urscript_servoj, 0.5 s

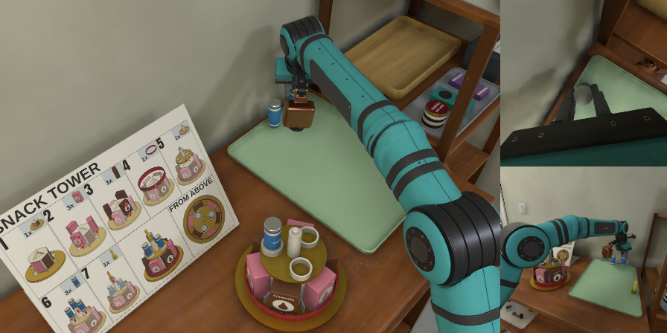R joints 20 36 58 -8 67 -158, 1007 -367 78, 26 -22 -94, -65 -76 0, 29. Camera 305 364 918, 51 -42 -75, -64 -77 -1
servoj([0.3433, 0.6349, 1.0119, -0.1326, 1.1661, -2.7506])
rq_move(187)

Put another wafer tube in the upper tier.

servoj([0.3240, 0.5520, 0.9474, -0.1317, 1.3157, -2.7511])
rq_move(198)
